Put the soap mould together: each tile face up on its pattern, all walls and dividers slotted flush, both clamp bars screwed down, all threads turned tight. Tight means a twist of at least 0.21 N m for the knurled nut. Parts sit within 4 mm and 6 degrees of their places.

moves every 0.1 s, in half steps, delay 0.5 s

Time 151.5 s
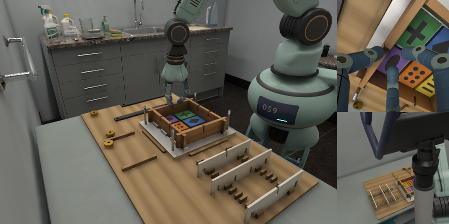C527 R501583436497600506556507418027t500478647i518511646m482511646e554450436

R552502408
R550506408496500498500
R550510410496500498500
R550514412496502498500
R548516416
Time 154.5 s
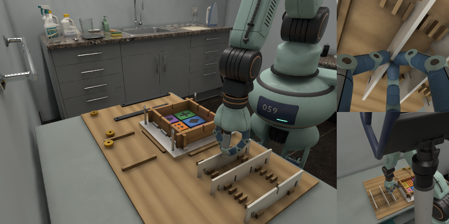C527 R537595372500600499553500415005t500487644i508505643m492505643e567456403

Rt500502499i501500500m499499500
Rt500506496i494495495m506495495
Rt500510495i488493493m512493493
R500498500t500509496i490494495m510494494
R500484500i493495497m507494496
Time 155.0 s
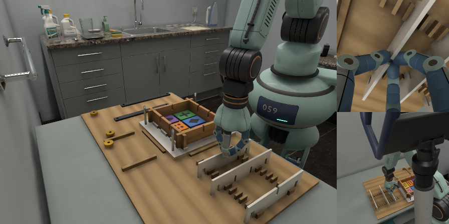C527 R537595372500600499553500415004t500487645i507505644m493505644e567456403

R498466502
R496448508t500509496
R489440520t500508496i492495495m508494495
R478440539502500500500
R467444559504500500500
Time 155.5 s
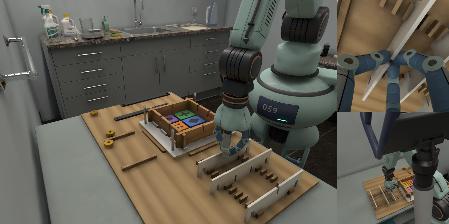C527 R537594372500600499553500415002t500488645i506505643m494505643e567456403

R461450572
R459456576504500502500
R456462578
R456470580504500502500
R456480580506502502500
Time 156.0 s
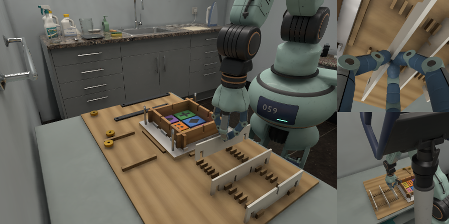C527 R534581376500600500553500415002t500488645i506505644m494504644e571447411

R459492576
R465510562
R474526547504500502500
R487534525
R496534510
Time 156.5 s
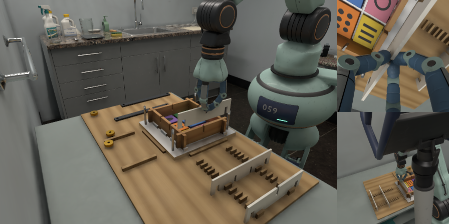C527 R523570397498600502553503415002t500488645i506505644m494504644e573441424

R500520502
R500506498
R500500498
hold
hold
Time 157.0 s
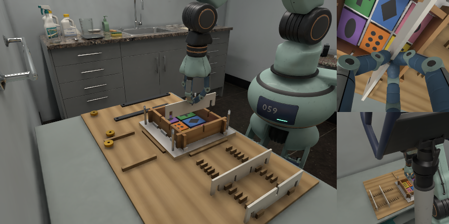C527 R515573413498600505553506415002t500488645i506505644m494504644e567442428

R500504500498500498500
R500510500496498498500
R500514500498498498500
R502514500
R500518500
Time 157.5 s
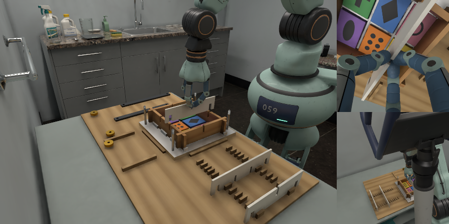C527 R515576413497600505553506415002t500488645i506505644m494504644e566444427

R500522500
R500522500
R500518500
R500510500t500509496i493494495
hold
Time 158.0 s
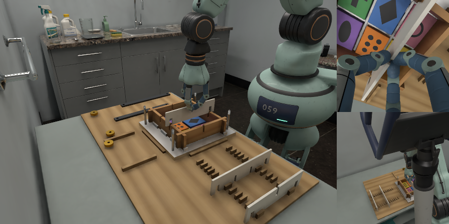C527 R515579413499600504554504416002t500488645i506505644m494504644e564445427

hold
hold
hold
R500500502
hold
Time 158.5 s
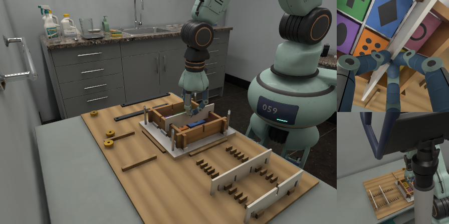C527 R515583413499600504554504416002t500488645i506505644m494504644e560448425

hold
hold
R500504500
R500510500502500502500
R500512500
R500512500
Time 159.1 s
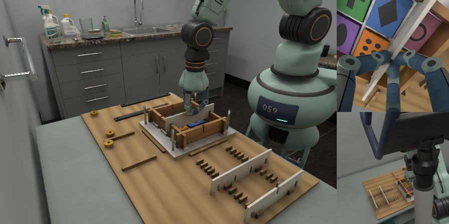C527 R515583413499600504554504416002t500489645i506505644m494505644e560448426

R500514500
R500514500
R500512500
R500510500
R500508500
R500506500
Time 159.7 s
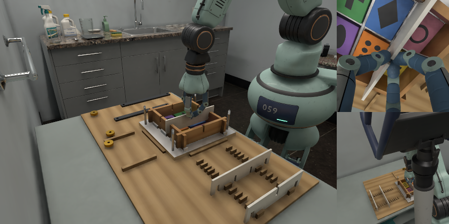C527 R515586413498600505554505416002t500489645i506505644m494504644e559449425

R500506500
R500508500
hold
hold
Rt500507497i495496497m506496496
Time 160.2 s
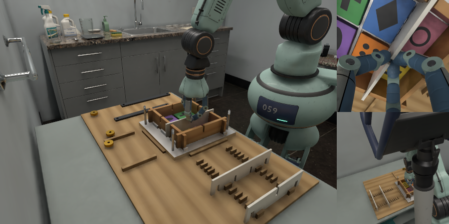C527 R515589413498600505554505416002t500489645i506505644m494504644e557451424

Rt500502499i498499499m502499499
Rt500499500i501501500m499500500
Rt500497500i503501500m497501500
Rt500496500i504502500m496502500
Ri503501500
Rm498501500
Rt500499500i503501501m496501501
R500496500t500498501i504502502m496502502
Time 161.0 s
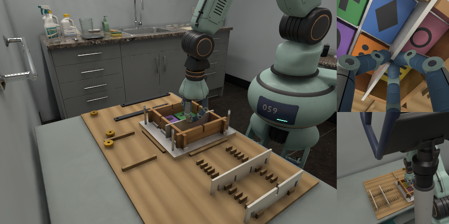C527 R515590413498600505554505416004t500487646i507506644m493505644e557452423

R502478498i505502502m496502502
R504458492m497502502
R517450471m498501501
R530454447
R541466428500498498500m499500500
R550476416498498498500
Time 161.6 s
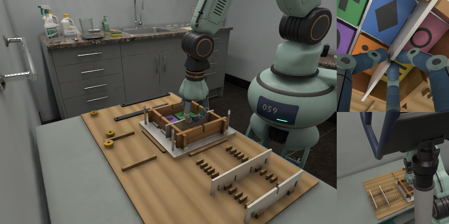C527 R515590413498600505554505416014t500483646i512508645m488508645e557452423

R552486412498498498500
R552492410498498498500
R552496408498498498500
R552500408496498500500
R552504410
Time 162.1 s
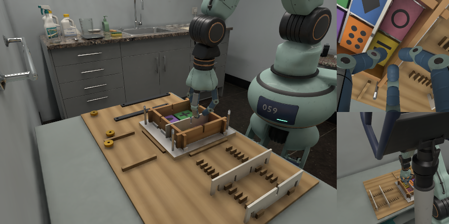C527 R521579402498600505554505416019t500482647i515509646m485509647e567445422

R552504412496500498500
R552508410
R550512410
R548514414498502498500
R548518418496504498500
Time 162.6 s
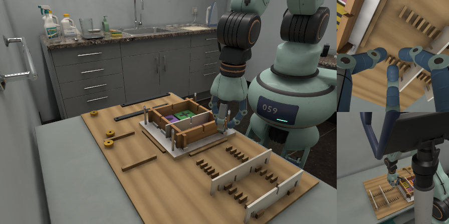C527 R535577377498600503556504417020t500482647i515509646m484509647e574445412

R543520428
R535522440498502500500
R526526457498504500500
R517526473
R507516486
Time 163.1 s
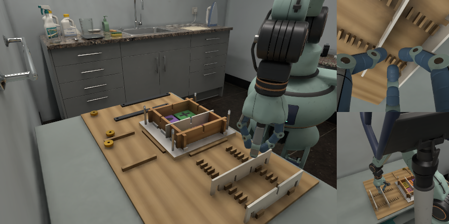C527 R549579353499600502555502417020t500482647i515509646m484509647e579450400

hold
R500500500
hold
R500502500
R500516502
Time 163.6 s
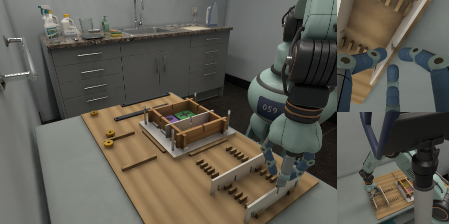C527 R558586338500600501552501415020t500482647i515509646m484509647e582458390

R500528502498498498500
R500532502
R500528500
R500524500
R500516500
R500508500
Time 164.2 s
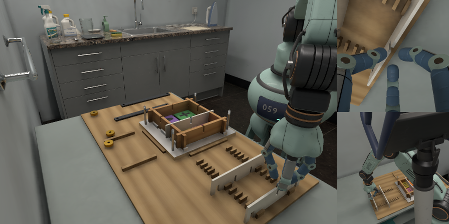C527 R558587338500600500553500415020t500482647i515509646m484509647e581459389

hold
hold
hold
Rt500505500i497498501m504498500
hold
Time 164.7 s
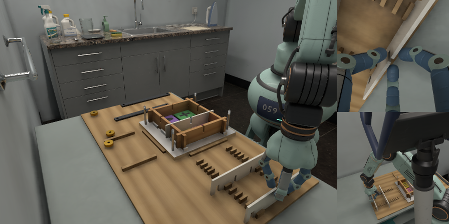C527 R558594338501600500553499415020t500482647i515509646m484509647e579463386

Rt500505500i496498500m504497500
Rt500505500i495497500m504497500
Rt500505500i495497500m504497500
Rt500500499i495497500m505497500
Rt500499499i500500499m505497499
Rm506496499
Rt500504499i496497498m503498498
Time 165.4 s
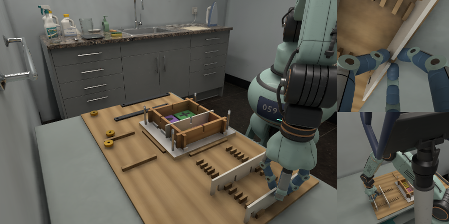C527 R558595338501600499553499415012t500487647i513507647m488507647e579463386

Rt500508497i491494496m507495495
Rt500512495i486491493m511493492
Rt500512494i487492492m512491491
R500490500t500512494
R500472500
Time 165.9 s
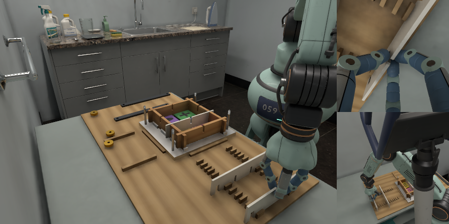C527 R558595338501600499553499415006t500486647i509506647m492505647e579463386

R498452506
R493436514i488492492m511492492
R481432531502498500500
R467438557502496502500
R457448574502496502500
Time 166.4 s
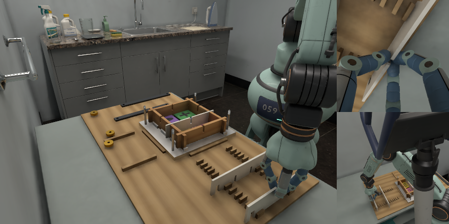C527 R558594338501600500553499415001t500488647i506504646m494504646e580463387

R450460582
R450472584502498500500
R448478588504498500500
R448484588
R446486590
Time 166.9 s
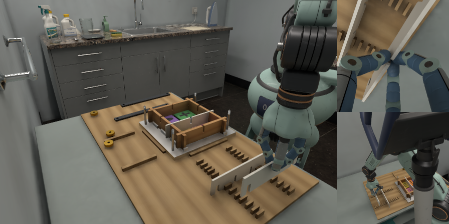C527 R554578345500600500554500416001t500489647i506504646m494504646e581452397

R446488590502500502500
R446492590504502502500
R448496590
R448498588
R446500588504502502500
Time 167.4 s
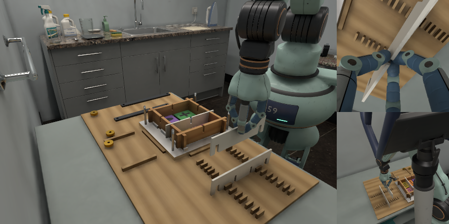C527 R541571368499600501556501417001t500489647i506504646m494504646e579443412

R446502588504504502500
R446506588
R448510586502502502500
R454514578504502502500
R461518566
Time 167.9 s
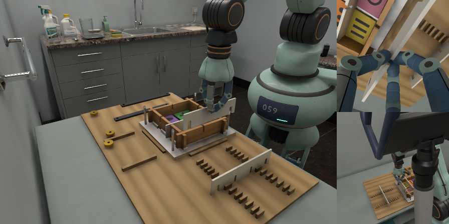C527 R526569393499600502555502417001t500489647i506504646m494504646e574440423

R468522553
R478524535
R489520520
R496510508
hold
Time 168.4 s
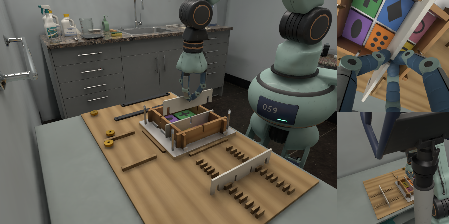C527 R512571417498600504553505415001t500489647i506504646m494504646e567442430

hold
hold
R502506500500502500500
R502512500500502498500
R500514500
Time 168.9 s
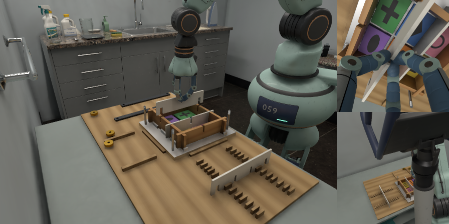C527 R507576426498600505553505415001t500489647i506504646m494504646e561445433

R500516500
R500520500
R500522500
R500520500
R500518498
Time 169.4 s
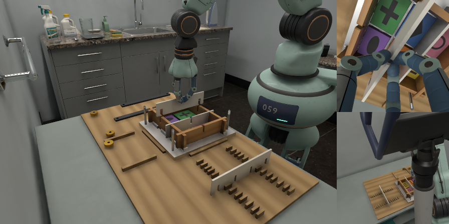C527 R507578426498600505552505415001t500489647i506504646m494504646e560446433

hold
R500502500
hold
hold
R500502500
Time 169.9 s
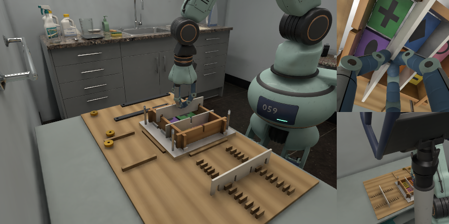C527 R507583426499600505552505415001t500489647i506504646m494504646e557449432

hold
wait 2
R502504500
R502508500
R500512500
R500514500
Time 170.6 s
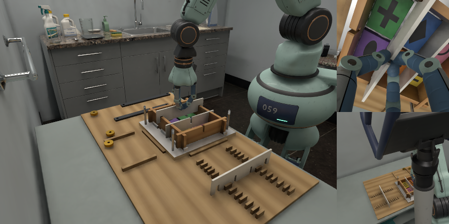C527 R507584426498600505552505415001t500489647i506504646m494504646e556449431

R500514500
R500514500
R500512500
R500510500
R500508500
R500506500
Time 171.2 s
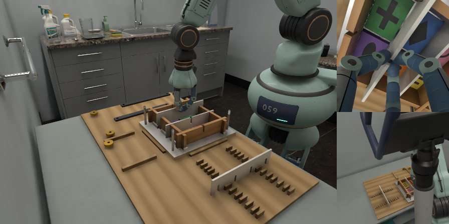C527 R507586426498600505552505415001t500489647i506504646m494504646e554451431

R500506500
R500508500
hold
hold
Rt500508496i491494494m509494494
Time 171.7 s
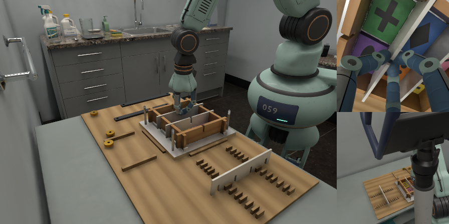C527 R507590426498600505552505415001t500489647i506504646m494504646e552453430

Rt500503499i497498498m503498498
Rt500499500i501501500m499500500
Rt500497500i503501500m497501500
Rt500495500i504502500m496502500
Rt500492499i508504500m492504500
Rt500494500m492504501
Rt500498500i506503501
R500496500t500501500i503501501
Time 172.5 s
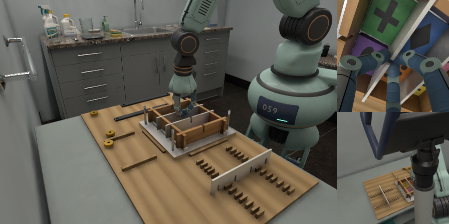C527 R507591426498600505552505415004t500487647i507505646m493505646e552453430

R502478498m499500500
R504458490t500501500
R517452469
R533458443
R543468424498500498500
